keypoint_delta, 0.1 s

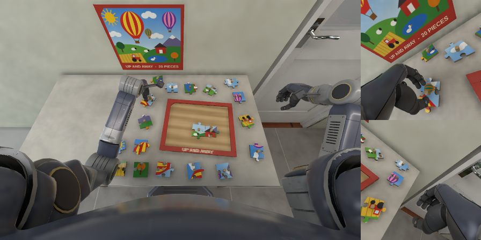R 433 500 345, 0 100 0, 0 0 100, 27, tips 15 26 124, 21 68 126, 4 68 125, -12 69 122, -28 70 109. L -178 593 454, 0 100 0, 17 0 -99, 26, tips 15 -27 124, 24 -67 125, 6 -67 125, -10 -40 66, -21 -39 59. Base. Head 0 62. Camera 636, 0 88 47, 100 0 0

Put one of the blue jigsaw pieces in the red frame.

R500500500500500505500500496t500500500i500500500m500500500r500500500l500501500 L501506501499499504500499495t500497500i500504500m500504500r500500500l501500500 B500500500
